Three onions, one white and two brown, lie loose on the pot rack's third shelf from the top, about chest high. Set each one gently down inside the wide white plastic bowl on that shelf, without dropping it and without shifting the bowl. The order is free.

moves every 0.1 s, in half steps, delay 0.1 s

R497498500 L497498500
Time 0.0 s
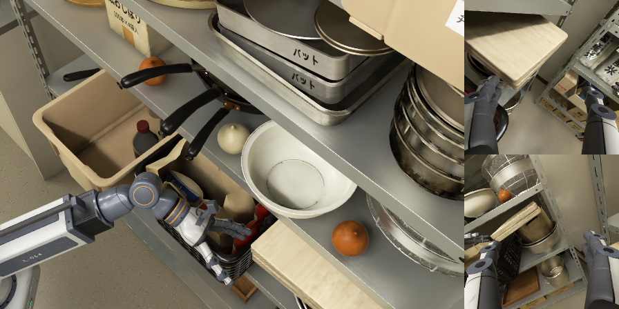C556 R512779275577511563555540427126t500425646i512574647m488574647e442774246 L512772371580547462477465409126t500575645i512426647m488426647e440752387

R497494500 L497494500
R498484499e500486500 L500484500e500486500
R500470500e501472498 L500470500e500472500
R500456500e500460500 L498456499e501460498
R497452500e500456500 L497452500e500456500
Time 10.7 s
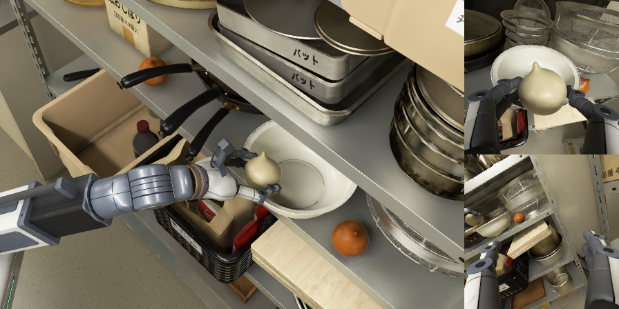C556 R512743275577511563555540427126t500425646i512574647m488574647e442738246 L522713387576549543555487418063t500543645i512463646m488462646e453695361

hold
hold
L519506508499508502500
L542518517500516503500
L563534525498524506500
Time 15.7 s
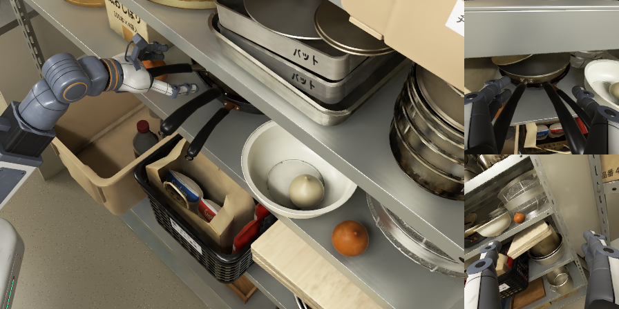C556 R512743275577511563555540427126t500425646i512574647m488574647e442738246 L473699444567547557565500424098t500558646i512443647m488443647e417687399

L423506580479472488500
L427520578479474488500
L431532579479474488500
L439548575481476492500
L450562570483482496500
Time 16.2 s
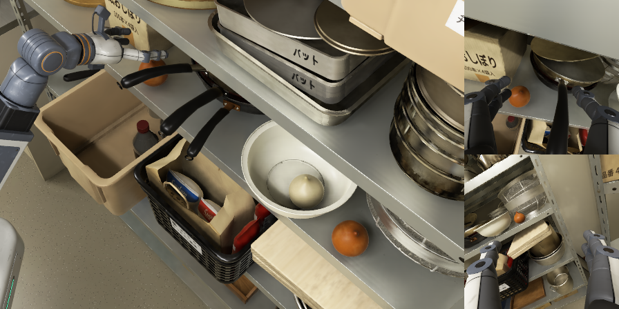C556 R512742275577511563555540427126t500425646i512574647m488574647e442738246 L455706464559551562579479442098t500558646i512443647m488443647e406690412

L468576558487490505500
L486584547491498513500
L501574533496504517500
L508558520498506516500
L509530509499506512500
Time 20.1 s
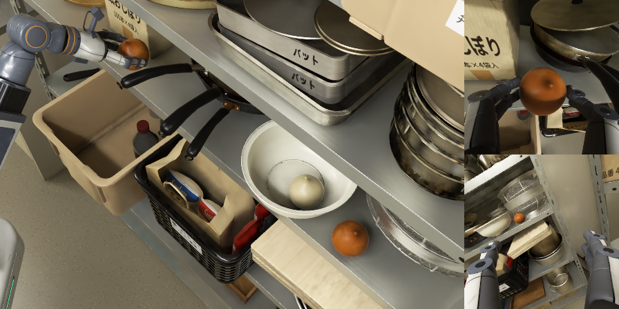C556 R512742275577511563555540427126t500425646i512574647m488574647e442738246 L447714468572558539557484419063t500544646i512463647m488463647e393692426

L498414437506528482500
L515426427508528486500
L531438422509526487500
L549458417511522491500
L563476419513518492500
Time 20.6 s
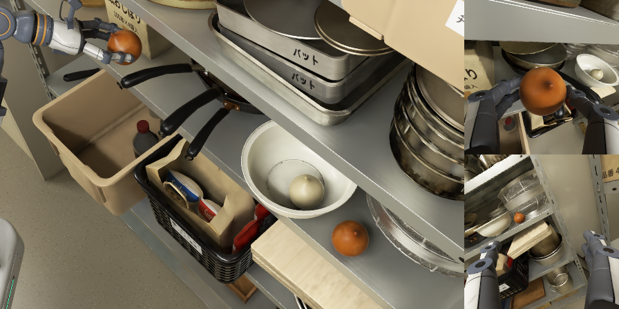C556 R512742275577511563555540426126t500425646i512574647m488574647e442738246 L451694449586545523534484407063t500544646i512463647m488463647e391684418

L572492424513512495500
L577504427512508497500
L581514432513504499500
L584522437513500499500
L588526442511496498500
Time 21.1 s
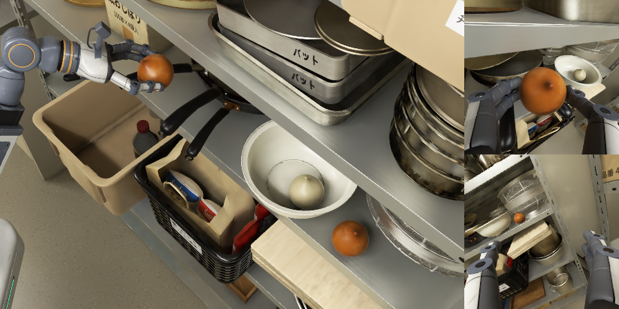C556 R512742275577511563554540426126t500425646i512574647m488574647e442738246 L472695430589541522526494404063t500544646i512463647m488463647e406689403

L587530447511494498500
L589532451511492498500
L590534454511492498500
L591536455512490501500
L592536458512488501500
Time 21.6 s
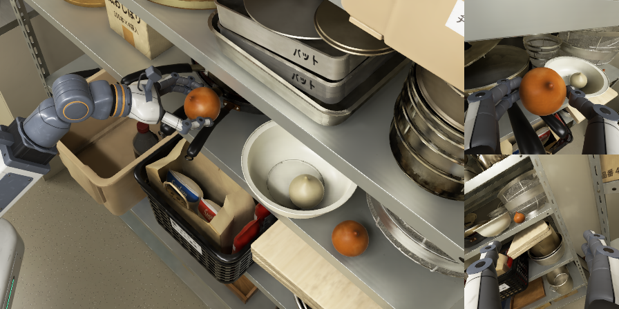C556 R512743275577511563554540426126t500425646i512574647m488574647e442738246 L495704417588537531532504405063t500544646i512463647m488463647e426697389

L590534464507484500500
L583532471506484499500
L570526478504486501500
L552520486502488501500
L527510493
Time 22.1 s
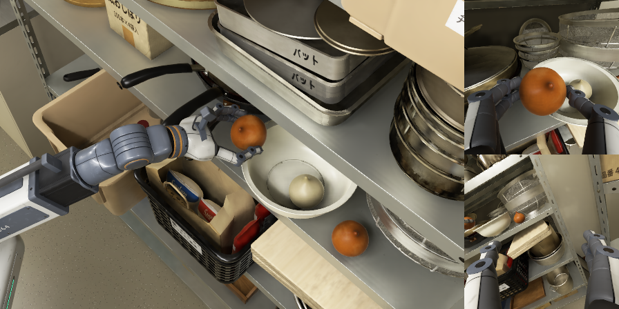C556 R512743275577511563554540426126t500425646i512574647m488574647e442738246 L517713409582536545544510411063t500544646i512463647m488463647e446702377

hold
L497498500
hold
L502498501
L520506497502496501500
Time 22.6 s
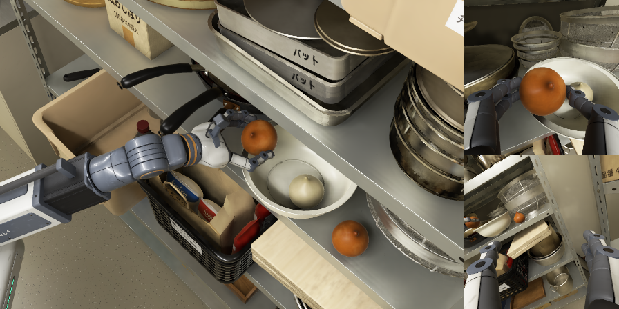C556 R512743275577511563555540427126t500425646i512574647m488574647e442738246 L520714409581536546546510412063t500544646i512463647m488463647e448703377

L542516493502490501500
L567526492496484502500
L580530495490480503500
L575526505483478503500
L562522510477476505500
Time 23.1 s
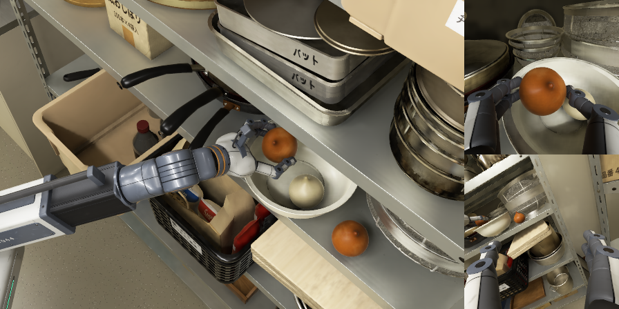C556 R512743275577511563555540427126t500425646i512574647m488574647e442738246 L535720408574540554556508418063t500544646i512463647m488463647e468705372

L551522512473476507500
L543526511474478509500
L533530509476482510500
L525534506477484511500
L516532502481488509500
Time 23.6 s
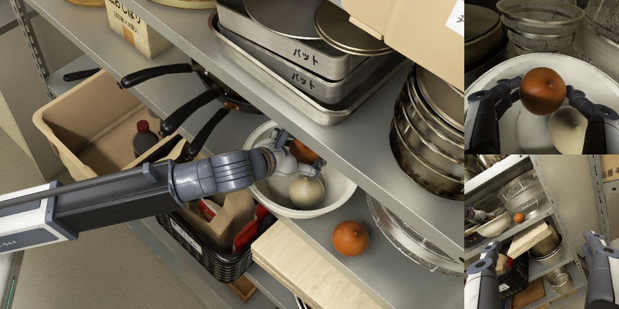C556 R512743275577511563555540426126t500425646i512574647m488574647e442738246 L547729411560557556571495430063t500544646i512463647m488463647e488702374

L513528499487492508500
L507522497491494506500
L504516498491496506500
L501512498495496504500
L500506500496498502500
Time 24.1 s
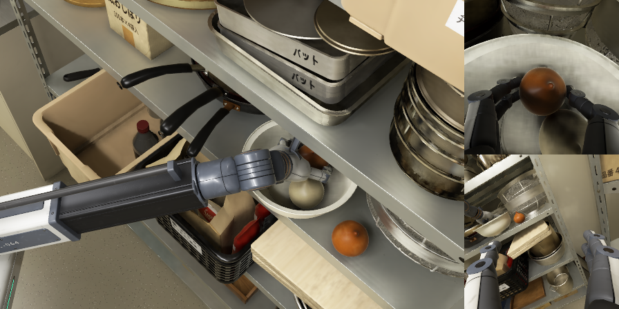C556 R512743275577511563555540427126t500425646i512574647m488574647e442738246 L550736411552567553576493435063t500544646i512463647m488463647e494703375

L500502497
hold
hold
Lt500491499i500506499m500507499
L497494500t500501500i500501500m500501500
Lt500502500i500498500m500498500
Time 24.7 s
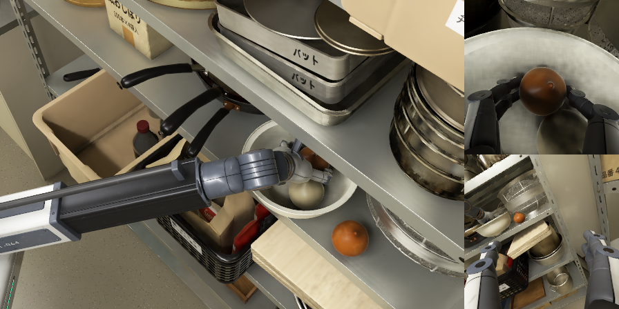C556 R512743275577511563555540427126t500425646i512574647m488574647e442738246 L550737411551568553576492436064t500544646i512462647m488462647e495703375

Lt500503500i500497500m500497500
Lt500503500i500496500m500496500
Lt500504500i500493500m500493500
L497496500t500501500
L493490493501498498500t500505500i500490500m500490500
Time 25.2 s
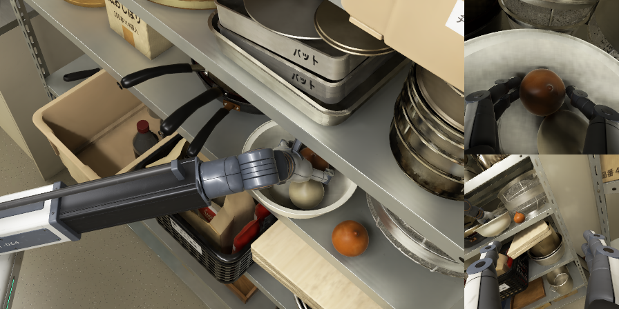C556 R512743275577511563555540427126t500425646i512574647m488574647e442738246 L550737411551567553576492436074t500549646i512457647m488457647e495703375

L487482481501496496500t500510500i500486500m500487500
L481468464503494490500
L474456450503492485500
L472448433506492482500
L470446422507494483500
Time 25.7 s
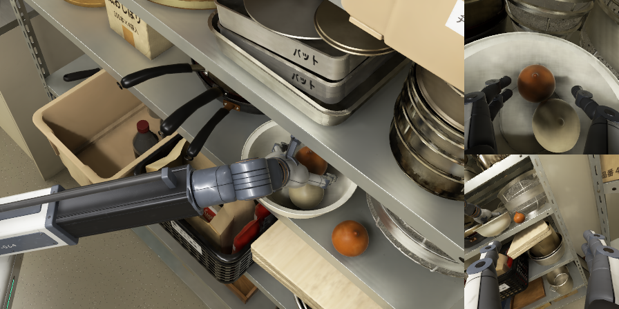C556 R512743275577511563555540427126t500425646i512574647m488574647e442738246 L546730402554562557578487439097t500558646i512443647m488443647e488700364

L476446414510498485500
L485450411511500491500
L495458408515502496500
L503462404519506501500
L512472401522506504500
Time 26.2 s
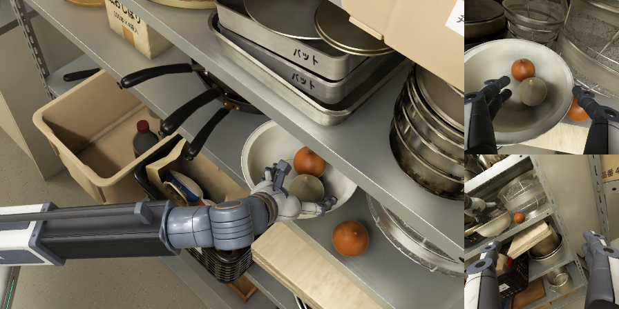C556 R512743275577511563555540427126t500425646i512574647m488574647e442738246 L543718379559551563577487438098t500559646i512443647m488443647e484695341

L525486400525506506500
L536510408530506507500
L543534420531506505500
L545554444530504499500
L547568469531502495500
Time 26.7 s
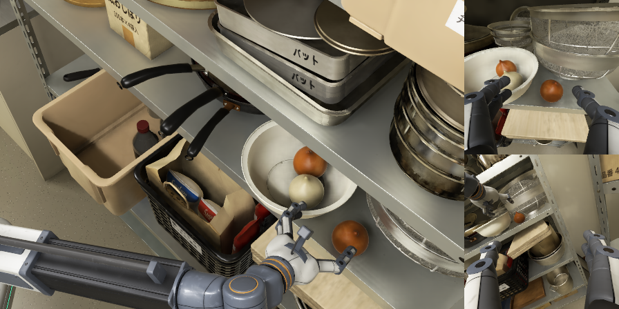C556 R512743275577511563554540427126t500425646i512574647m488574647e442738246 L552720356560537571574507433098t500559646i512443647m488443647e493707318

L541568495526502494500
L531556512522502494500
L517534517513502495500
L506514512
hold
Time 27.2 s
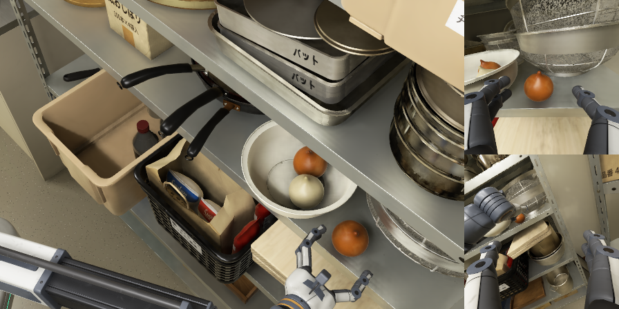C556 R512743275577511563554540427126t500425646i512574647m488574647e442738246 L561733355562520576574517435098t500559646i512443647m488443647e498725317

hold
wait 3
L496496502
hold
hold
hold
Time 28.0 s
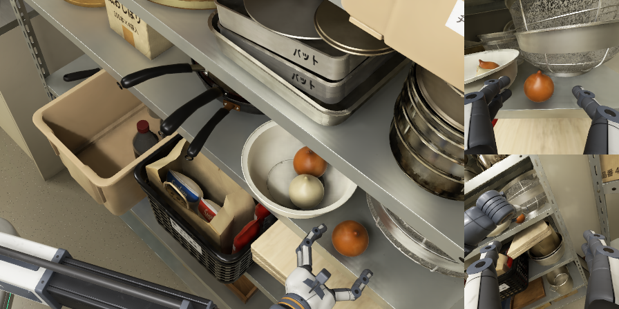C556 R512743275577511563555540427126t500425646i512574647m488574647e442738246 L561733356562520575574516435098t500559646i512443647m488443647e498724317

L506516516507500497500t500493500i500505500m500505500
L516534533513500495500
L521540547516502494500i500505500
L521534550518502496500t500498500i500505500m500505500
L517524544515502496500i500505500m500505500
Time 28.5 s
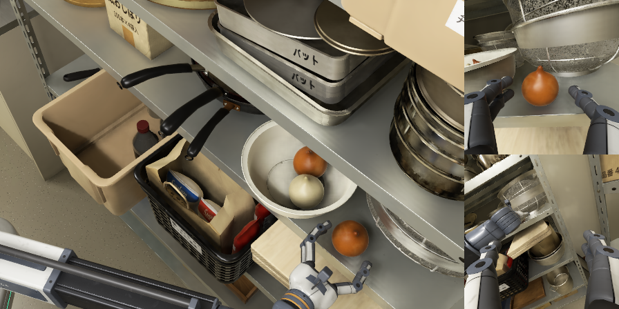C556 R512743275577511563555540427126t500425646i512574647m488574647e442738246 L565741364563510577574521436087t500552646i512448647m488448647e501736323

L514514532511502498500i500505500m500505500
L506504519506502499500t500498500i500505500m500505500
Lt500497500i500505500m500505500
L497496500t500496500i500505500m500505500
Lt500496500i500505500m500505500
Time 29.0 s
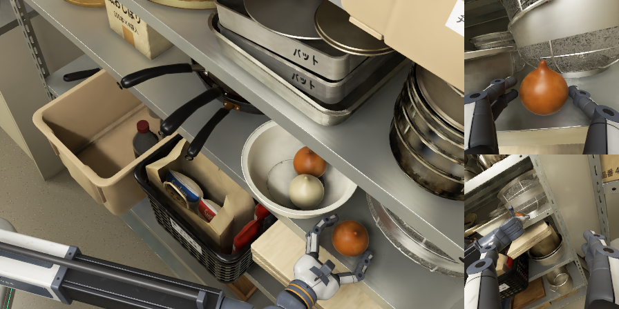C556 R512743275577511563555540427126t500425646i512574647m488574647e442738246 L567743368564505576573524436077t500550646i512455647m488455647e503740327

Lt500496500i500505500m500505500
Lt500496500i500505500m500505500
Li500505500m500505500
Lt500496500i500505500m500505500
Lt500501500i500505500m500501500
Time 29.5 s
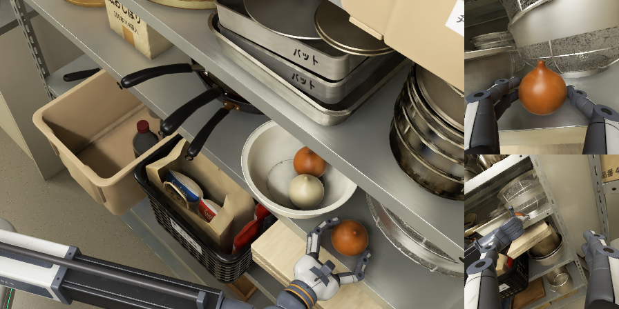C556 R512743275577511563555540427126t500425646i512574647m488574647e442738246 L567743368564505576573524436067t500546646i512462647m488461647e503740327

Li500505500
Lt500496500i500502500m500503500
Lt500488499i500505499m500508499
Lt500481498i500509498m500512498
Li500511498m500512498
L497494500t500482498i500513498m500513498
L494484491501500506500m500514498
L491470479502500511500
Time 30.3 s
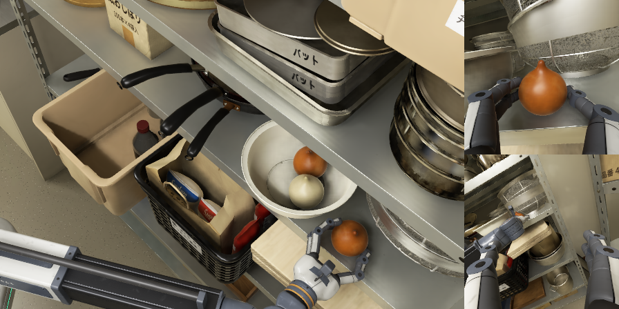C556 R512743275577511563555540427126t500425646i512574647m488574647e442738246 L567743368564506576573524436064t500545645i512463646m488462647e503739327

L483450466502502518500
L475434463501502523500
L468420470502504528500
L463416483504504532500
L457418506506506533500
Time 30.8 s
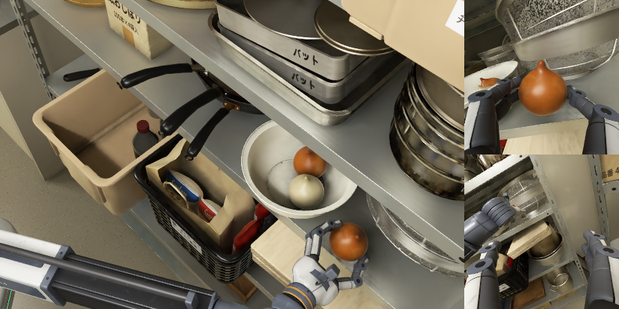C556 R512743275577511563555540427126t500425646i512574647m488574647e442738246 L562728360564517575565539435064t500545645i512463646m488462647e498719321

L452422529506506533500
L448434552506506533500
L448446566506506533500
L447464578507506532500
L447476585507508532500
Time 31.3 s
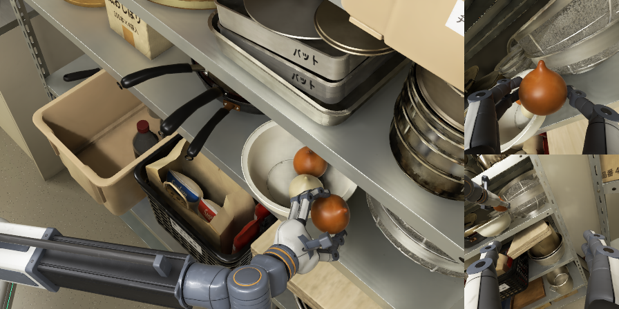C556 R512743275577511563555540427126t500425646i512574647m488574647e442738246 L549712371560533573546560435064t500545645i512463646m488462647e488699333

L449490584505508531500
L456500579503508527500
L465506566501506523500
L474506550500504517500
L486502527500502510500
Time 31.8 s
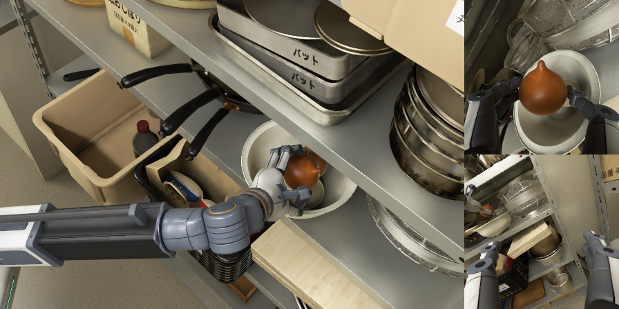C556 R512743275577511563555540427126t500425646i512574647m488574647e442738246 L539712390556545570526571434064t500545645i512463646m488462647e481694350

hold
hold
hold
L496498499
hold
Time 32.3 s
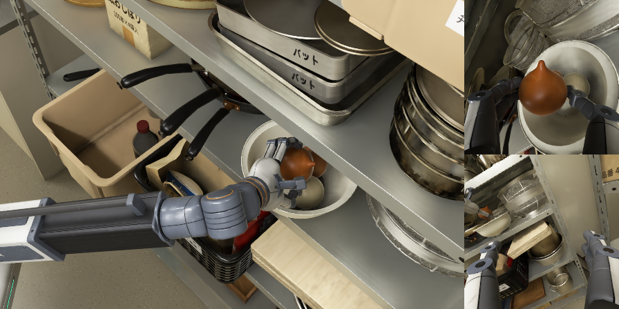C556 R512743275577511563555540427126t500425646i512574647m488574647e442738246 L538713392555547570523571434064t500545645i512463646m488462647e481694351

L496498499
L497498498
hold
hold
hold
L490504525496504509500
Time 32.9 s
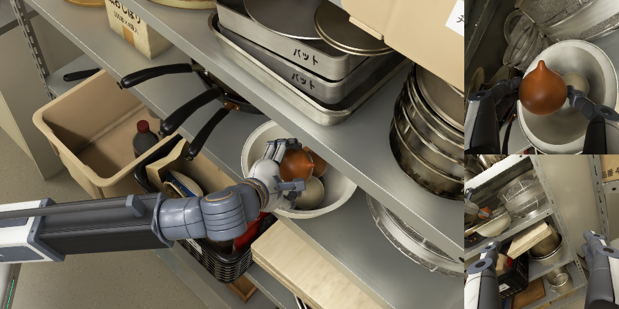C556 R512743275577511563555540427126t500425646i512574647m488574647e442738246 L537713392555546570523571434064t500545645i512463646m488462647e481694351

L482514549491506516500
L479522564482506522500
L480530559476506523500
L483534544469504519500
L486536530466500517500
